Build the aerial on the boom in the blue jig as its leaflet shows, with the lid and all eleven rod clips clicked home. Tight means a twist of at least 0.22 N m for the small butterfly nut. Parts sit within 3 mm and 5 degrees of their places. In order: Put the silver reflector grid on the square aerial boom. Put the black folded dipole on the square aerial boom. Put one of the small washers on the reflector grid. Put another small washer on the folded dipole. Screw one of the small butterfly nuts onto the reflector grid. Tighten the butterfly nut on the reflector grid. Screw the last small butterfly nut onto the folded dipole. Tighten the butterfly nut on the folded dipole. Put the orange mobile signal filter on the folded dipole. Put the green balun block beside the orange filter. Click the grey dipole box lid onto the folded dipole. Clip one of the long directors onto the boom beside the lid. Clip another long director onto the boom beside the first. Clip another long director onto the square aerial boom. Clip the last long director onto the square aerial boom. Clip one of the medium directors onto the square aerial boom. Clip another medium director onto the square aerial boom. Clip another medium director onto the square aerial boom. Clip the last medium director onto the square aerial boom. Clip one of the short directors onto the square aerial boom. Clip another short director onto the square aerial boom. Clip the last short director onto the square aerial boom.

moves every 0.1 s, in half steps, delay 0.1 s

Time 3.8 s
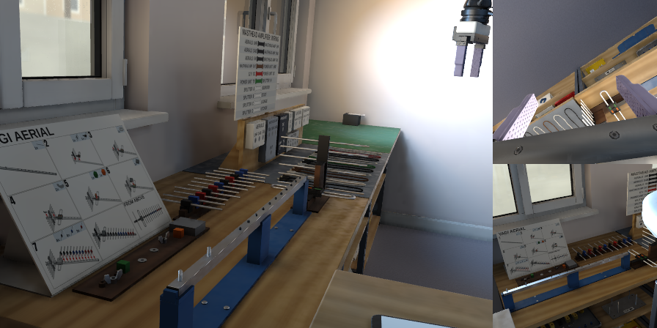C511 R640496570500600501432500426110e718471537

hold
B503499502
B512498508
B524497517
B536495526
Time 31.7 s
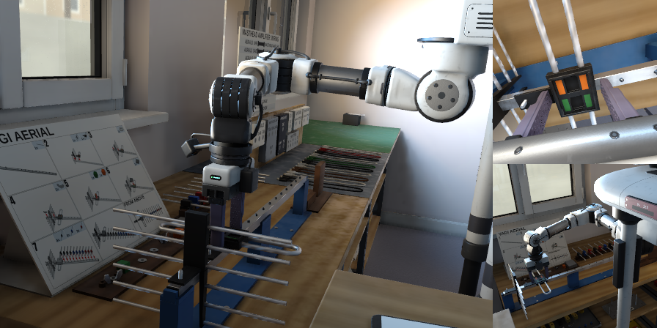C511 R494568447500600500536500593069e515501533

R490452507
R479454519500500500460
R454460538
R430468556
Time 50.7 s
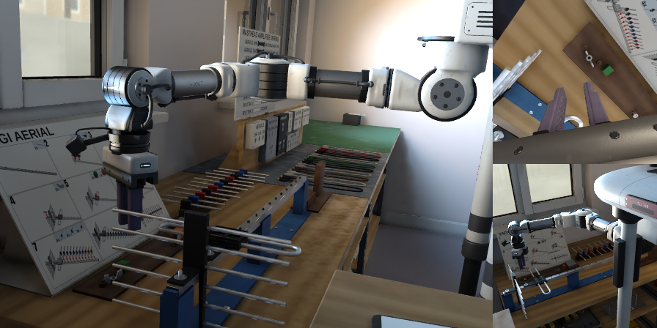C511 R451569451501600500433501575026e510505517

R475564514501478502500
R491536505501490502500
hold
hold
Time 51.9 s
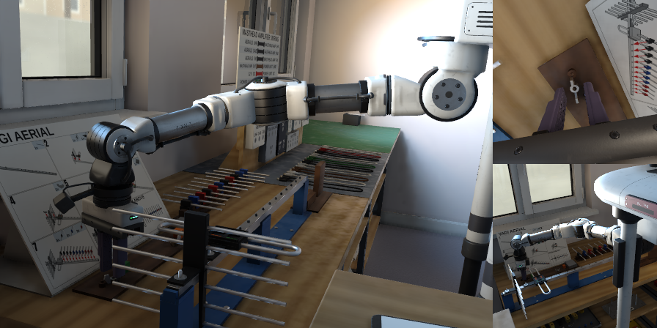C511 R444591454500600500420500560026e510516513

R500514500
hold
hold
R500500500500500500474
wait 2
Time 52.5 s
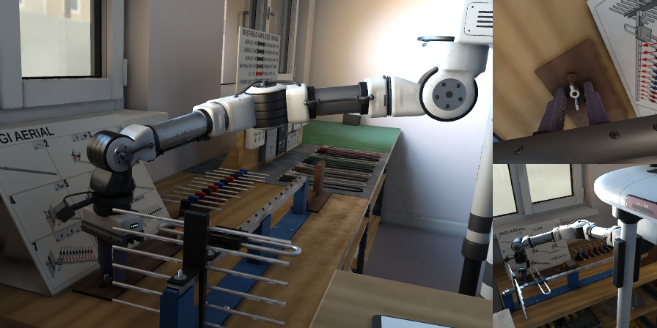C511 R444594454500600500420500560026e511518512

hold
hold
hold
hold
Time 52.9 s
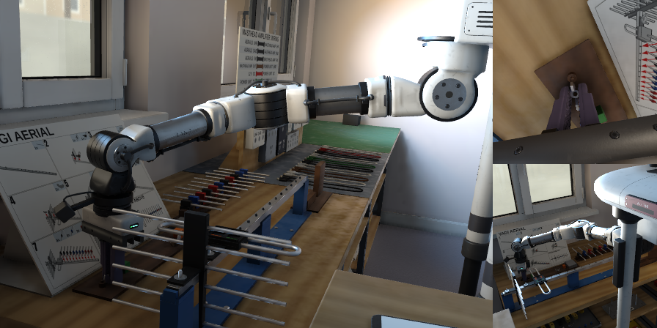C511 R444594454500600500420500560012e511518512

hold
R500494500
R500482500
R500454500
R500424497500498500500
R507396490500488500500
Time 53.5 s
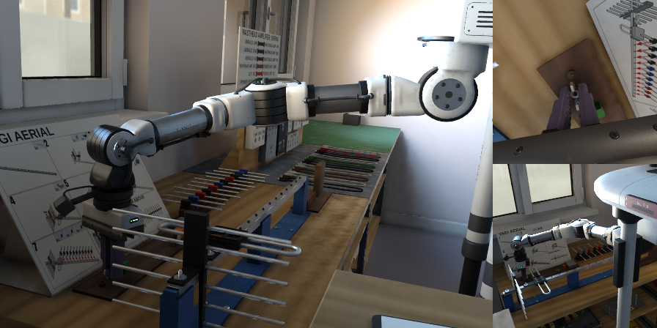C511 R444590454500600500420500560012e510516513

R515382481499474498500
R524380469499456498500
R530386457500440500500
R539400445502426499500
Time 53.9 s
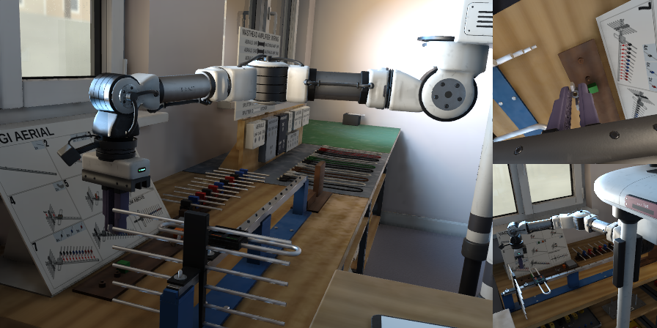C511 R447566450500600500411500545012e510504515

R544414439502418499500
R547432436500414497500
R547448436499412498500
R547462436499412498500
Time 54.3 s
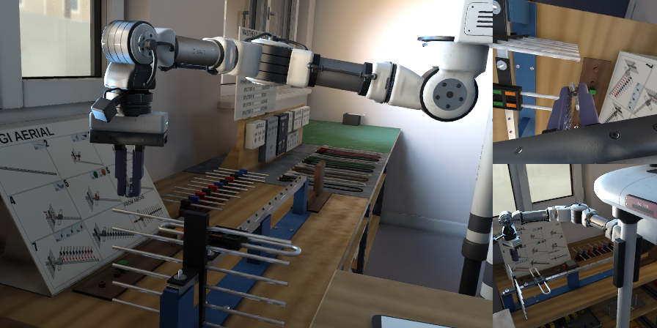C511 R456548438500600500401500489012e510495510

R547472436500412500500
R547484436500414500500
R547494436499414498500
R547510436499412498500
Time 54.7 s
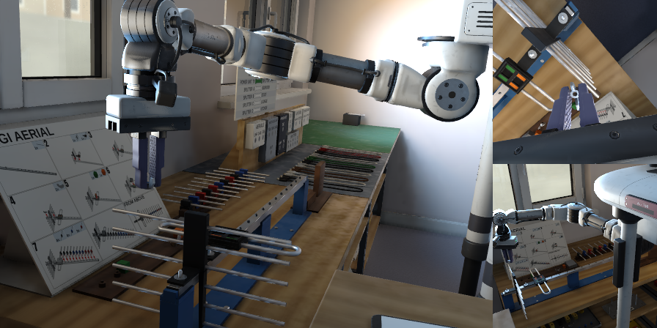C511 R466541425500600500426500432012e510492503

R545528437500414500500
R540554444500424500500
R533572454500436500500
R522572470499460498500
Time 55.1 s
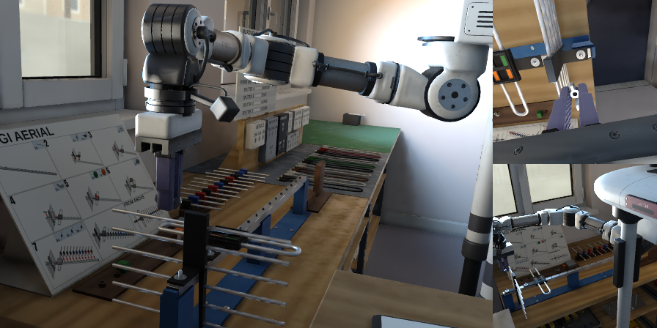C511 R475547412500600500478500402012e509495495

R510560487500480500500e499538496
R505536496
hold
hold
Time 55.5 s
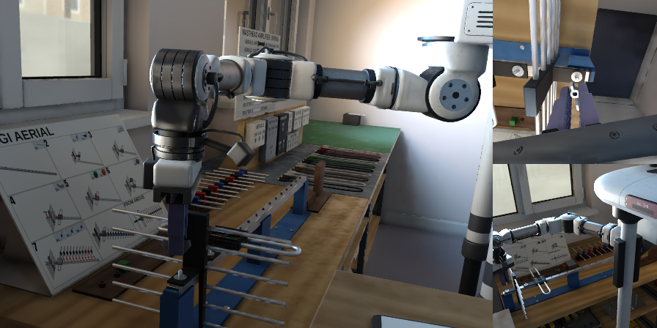C511 R478559408500600500498500400012e509503493

hold
R505512496
R510526493
R507528492
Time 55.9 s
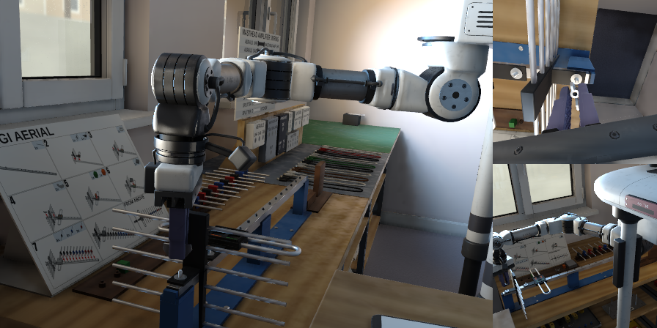C511 R479561408500600500497500400012e509503493

R502522496
R500518500
R501516502
R500512500
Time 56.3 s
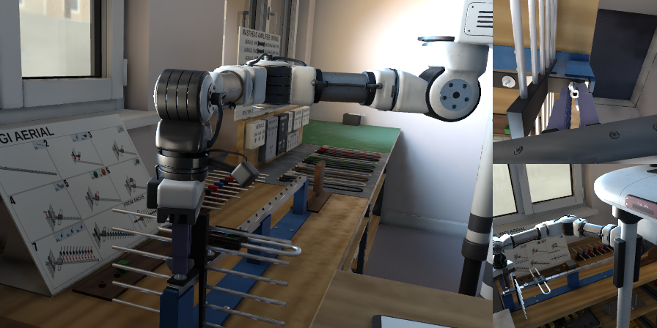C511 R480565407500600500497500400012e509505492

hold
hold
R500490500
R500476500
R499464498
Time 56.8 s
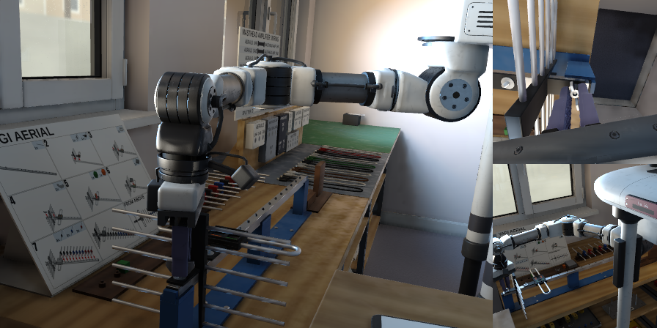C511 R480566407500600500497500400012e509506492

R499464498
R499476498
hold
hold
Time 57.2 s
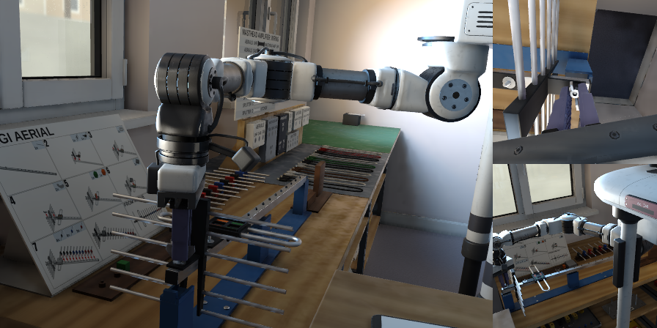C511 R479560407500600500497500400012e509503492

hold
hold
R500506500
R500512500
